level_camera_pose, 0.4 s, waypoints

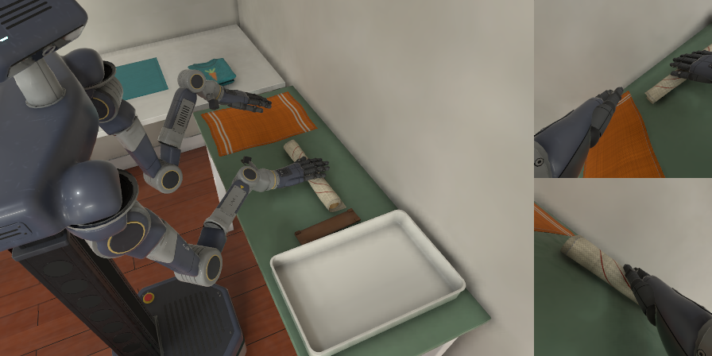R 67 901 828, 44 88 21, 80 -48 35, 28, tips 55 105 72, 27 143 97, 4 154 102, -17 145 97, -40 122 85. L -122 755 997, 13 99 5, -91 14 -39, 29, tips 55 -104 74, 27 -143 97, 5 -153 102, -17 -145 97, -40 -123 85. Base. Camera 1681, -4 72 69, 100 6 0
R517725457544588521580452535028t500500500i500500500m500500500r500500500l500500500 L469689499513599505409514461029t500500500i500500500m500500500r500500500l500500500 B500500500

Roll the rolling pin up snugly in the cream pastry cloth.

R517726457543588519581453536031t501497504 L470689499513599505409514461029m500500499
